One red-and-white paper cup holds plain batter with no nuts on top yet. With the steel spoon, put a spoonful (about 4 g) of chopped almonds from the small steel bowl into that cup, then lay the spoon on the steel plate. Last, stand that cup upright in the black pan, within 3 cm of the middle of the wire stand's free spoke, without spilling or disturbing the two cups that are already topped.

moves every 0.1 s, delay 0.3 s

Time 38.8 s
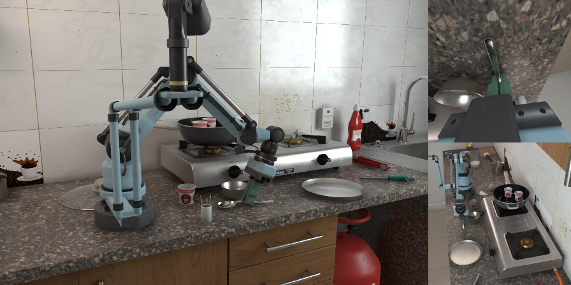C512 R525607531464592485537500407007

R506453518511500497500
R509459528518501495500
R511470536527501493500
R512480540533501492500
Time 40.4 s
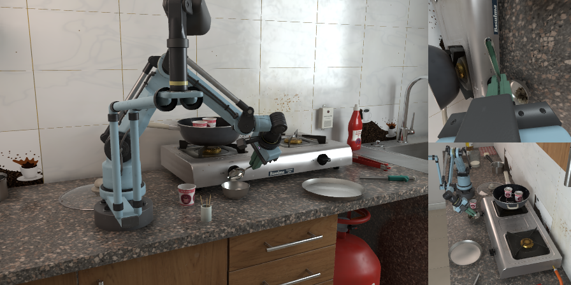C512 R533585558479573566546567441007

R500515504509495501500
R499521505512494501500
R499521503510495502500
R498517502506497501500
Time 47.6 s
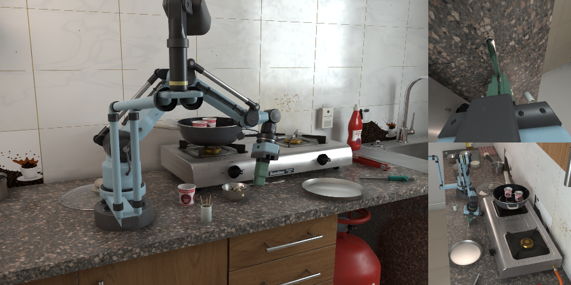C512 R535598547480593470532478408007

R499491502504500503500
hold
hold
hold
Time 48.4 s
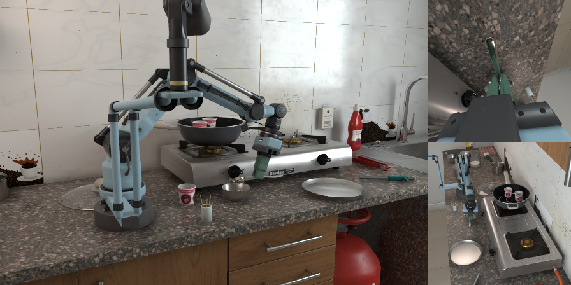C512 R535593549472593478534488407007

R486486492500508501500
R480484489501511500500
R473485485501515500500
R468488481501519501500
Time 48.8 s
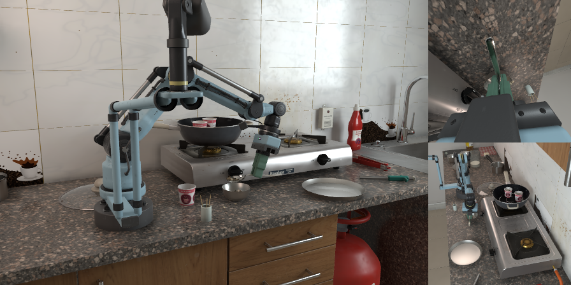C512 R533591548471593479531488406007

R464493478501522501500
R462498478501523500500
R462503478501523500500
R465506479502521500500
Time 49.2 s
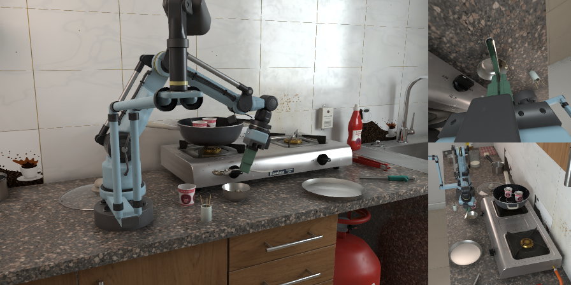C512 R521585541467594488508490401007

R470508482501518500500
R475508485501515501500
R482507489501511501500
R487506492500507500500
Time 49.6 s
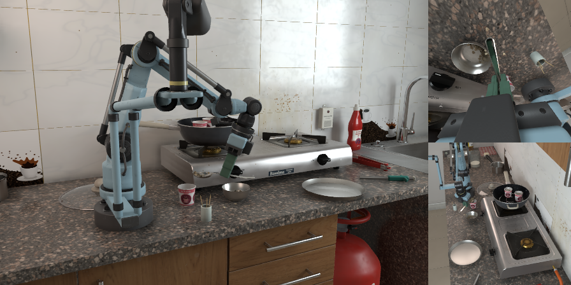C512 R507587533466594501478492403007

R493504496500504500500
hold
hold
hold
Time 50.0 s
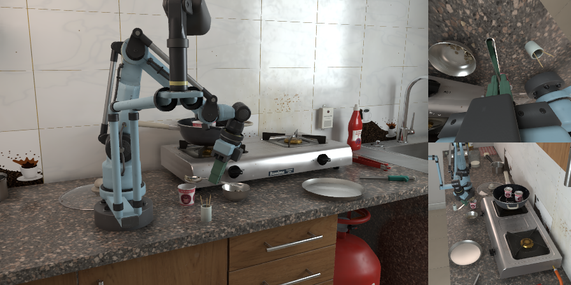C512 R500590528466594506464493407007

R501498500498499496500
R501497499497500492500
R500497499496500490500
R500496499495500489500
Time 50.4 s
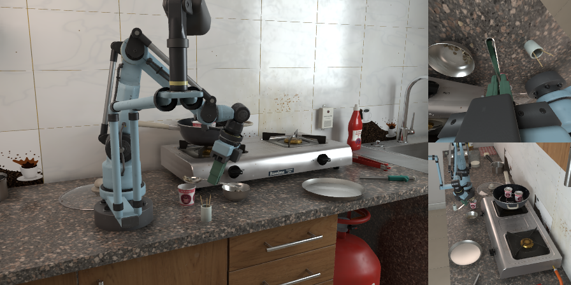C512 R500590528467594506463493407007

R499494500494500486500
R498491501494500484500
R497490501493500483500
R496490501493500482500
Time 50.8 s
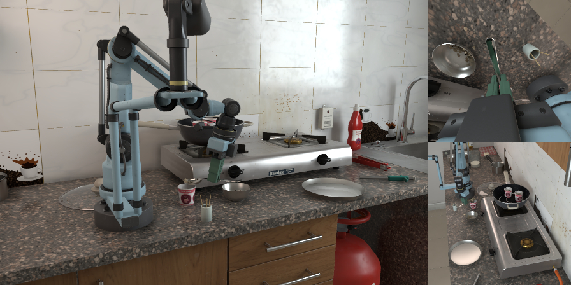C512 R500588528481598500462493408007

R495490502492500482500
R494489502492500482500
R494490502493500483500
R494491502494500484500
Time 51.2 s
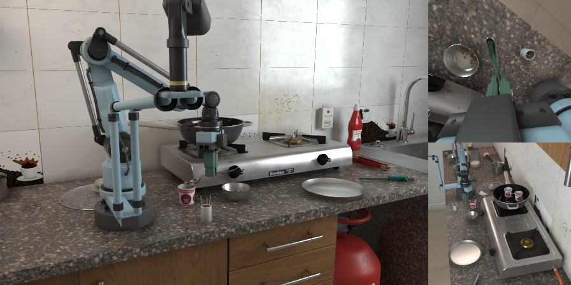C512 R498584528505599491460493408007

R494492503494501484500
R493492503494501484500
R492492503493501484500
R491492503493501485500
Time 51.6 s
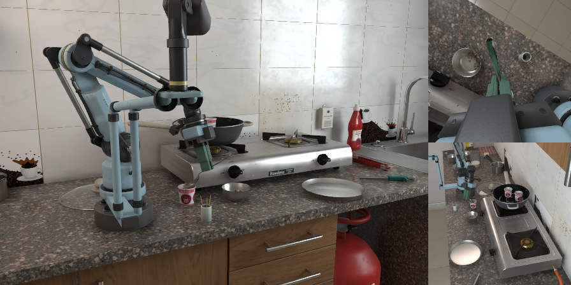C512 R496580529529594481459494409007

R490492503493501485500
R490493503493500484500
R490493504493500483500
R489493505493501483500
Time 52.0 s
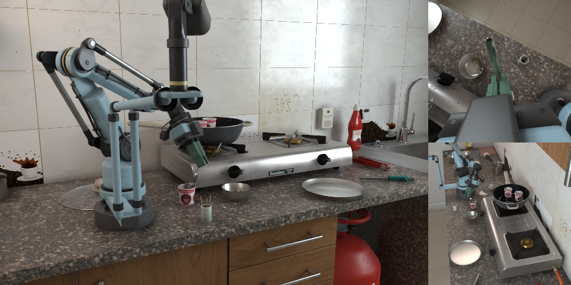C512 R492577531549583472456495410007

R488494505492501483500
R487495505492501483500
R488497505493501485500
R491498504495501488500
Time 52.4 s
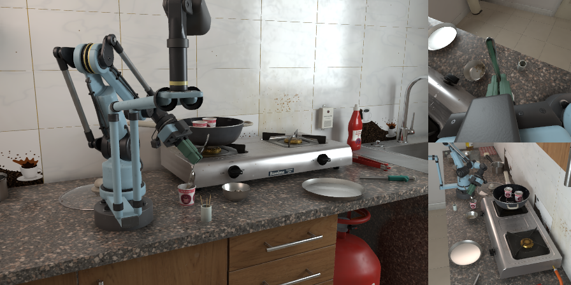C512 R488574532566566464455497411007

R495499502497501493500
hold
hold
hold
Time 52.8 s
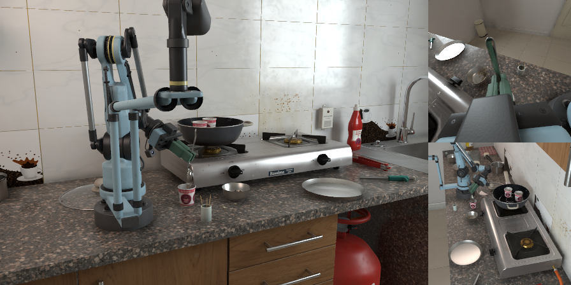C512 R484573534578548459454499411007

R503490500501499504500
R507480499503499507500
R514480497505498512500
R520486498507496516500
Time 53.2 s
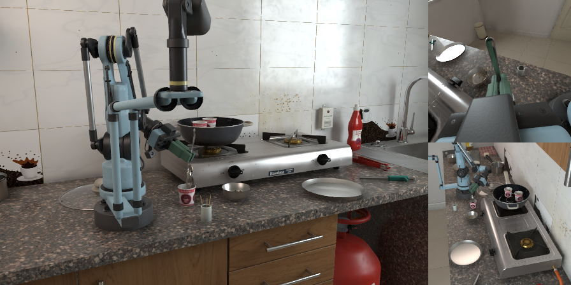C512 R483573534578547458453498412007

R524490498508495518500
R529495500509494520500
R535500503510492521500
R540505506511491521500
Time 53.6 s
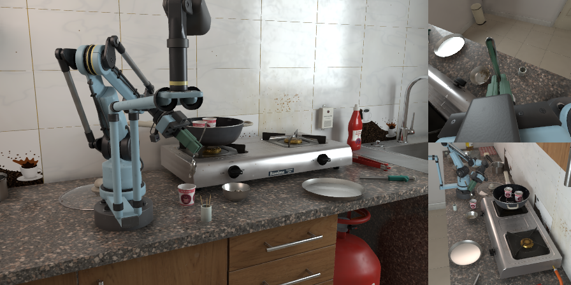C512 R490566534568564465457497410007

R543508509513489521500
R545510511513488521500
R543511512514486519500
R540512514514483517500
